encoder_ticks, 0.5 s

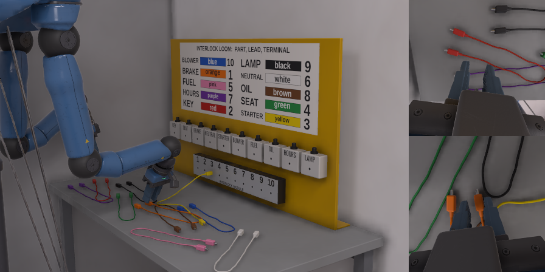R joints -7 3 93 29 -100 -94, 426 -66 31, -13 46 -88, 96 27 0, 24. L joints 19 -12 132 7 -107 -26, 375 290 135, 25 -4 -97, -17 -98 0, 24. Torso joints 774. Base. Camera -450 -1723 596, 55 82 -18, 83 -56 -2
1966,2086,3109,2372,911,979,24,2268,1909,3550,2133,833,1748,24,774,0,0,2048

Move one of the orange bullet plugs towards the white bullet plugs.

1965,2087,3087,2368,930,969,0,2268,1909,3550,2133,833,1748,24,774,0,0,2048
